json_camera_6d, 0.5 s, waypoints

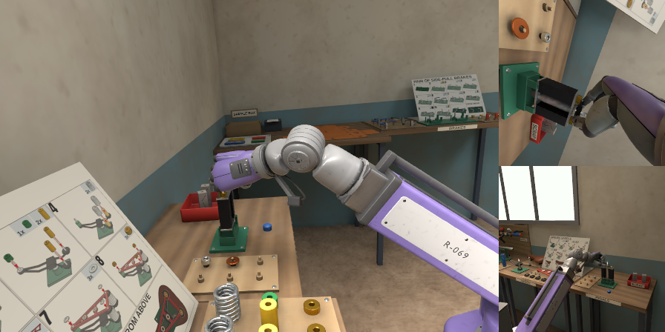R -57 44 709, -25 21 95, -94 17 -28, 0, tips 15 33 122, 16 62 122, 6 33 81, -8 30 74, -17 31 65. Base. Camera 1181, -9 -96 -26
{"arm": {"position": [-0.057, 0.044, 0.709], "rotation": [0.218, 0.964, -0.153, -0.944, 0.169, -0.282], "gripper": 0.000, "thumb": [0.015, 0.033, 0.122], "index": [0.016, 0.062, 0.122], "middle": [0.006, 0.033, 0.081], "ring": [-0.008, 0.030, 0.074], "little": [-0.017, 0.031, 0.065]}, "base": [0.000, 0.000, 0.000]}

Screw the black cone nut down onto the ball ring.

{"arm": {"position": [-0.060, 0.044, 0.708], "rotation": [0.021, 0.987, -0.162, -0.983, 0.051, 0.179], "gripper": 0.000, "thumb": [0.022, 0.074, 0.095], "index": [0.024, 0.021, 0.101], "middle": [0.007, 0.031, 0.073], "ring": [-0.008, 0.028, 0.066], "little": [-0.015, 0.030, 0.059]}, "base": [0.000, 0.000, 0.000]}
